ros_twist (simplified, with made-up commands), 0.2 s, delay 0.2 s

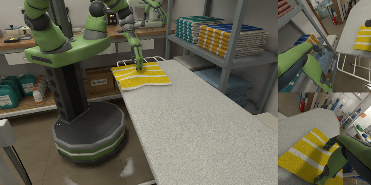R 569 -111 920, 1 -1 -100, 70 -71 1, 101, tips 15 -17 144, 23 99 144, 6 100 144. L 515 198 1053, 0 0 -100, -100 0 0, 118, tips 15 27 141, 23 -110 144, 6 -110 144. Camera 996 -828 1236, -43 75 -51, 87 48 -3

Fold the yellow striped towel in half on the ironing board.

right_twist: {linear: {x: 0.000, y: 0.000, z: -0.034}, angular: {x: 0.00, y: 0.00, z: 0.00}}
right_gripper: {position: 0.097}
right_thumb: {thumb_x: 0.000, thumb_y: 0.013, thumb_z: 0.006}
right_index: {index_x: 0.000, index_y: -0.022, index_z: 0.001}
right_middle: {middle_x: 0.000, middle_y: -0.015, middle_z: 0.000}
left_twist: {linear: {x: 0.000, y: 0.000, z: 0.000}, angular: {x: 0.00, y: 0.00, z: 0.00}}
left_gripper: {position: 0.118}
left_thumb: {thumb_x: 0.000, thumb_y: 0.000, thumb_z: 0.000}
left_index: {index_x: 0.000, index_y: 0.000, index_z: 0.000}
left_middle: {middle_x: 0.000, middle_y: 0.000, middle_z: 0.000}
